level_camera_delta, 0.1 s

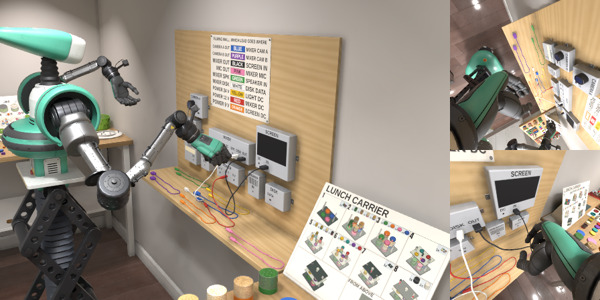R -21 485 1525, 20 89 42, 91 -2 -41, 10, tips 18 29 107, 17 65 108, 6 43 74, -10 40 66, -21 39 59. L -390 328 2000, 77 21 -60, 5 -96 -27, 20, tips 15 -29 124, 21 -64 125, 4 -65 125, -12 -65 122, -28 -67 109. Base. Camera 737, 0 28 96, 100 -1 0

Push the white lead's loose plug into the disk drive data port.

R500500501500500500501t500499500i500499500m499500500r500500500l501500500 L500501502500500500501t500500500i500500500m500500500r500500500l500500500 B500500500
